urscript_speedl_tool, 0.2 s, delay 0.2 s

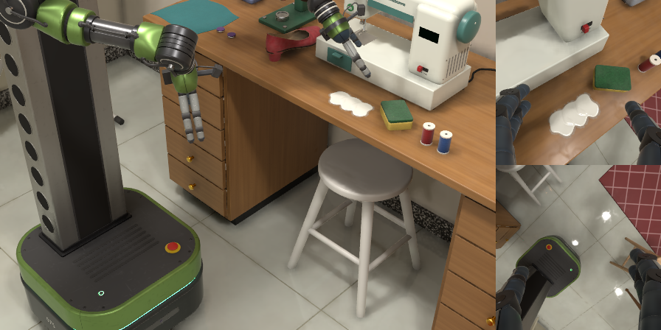R -133 977 1425, 12 99 2, 13 0 -99, 126, tips 0 -75 146, 12 74 147, -12 74 147. L 284 990 1710, 57 82 6, 11 0 -99, 124, tips 0 71 145, 12 -70 147, -12 -70 147. Camera 1131, 0 62 79, 100 1 0

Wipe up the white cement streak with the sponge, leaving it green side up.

speedl(in_tool([-0.011, -0.001, 0.091, 0.00, 0.00, 0.00]), a=5) # right
rq_move(0) # right
set_thumb([0.000, 0.000, 0.000]) # right
set_index([0.000, 0.000, 0.000]) # right
set_middle([0.000, 0.000, 0.000]) # right
speedl(in_tool([0.000, 0.000, 0.000, 0.00, 0.00, 0.00]), a=5) # left
rq_move(5) # left
set_thumb([0.000, 0.000, 0.000]) # left
set_index([0.000, 0.000, 0.000]) # left
set_middle([0.000, 0.000, 0.000]) # left
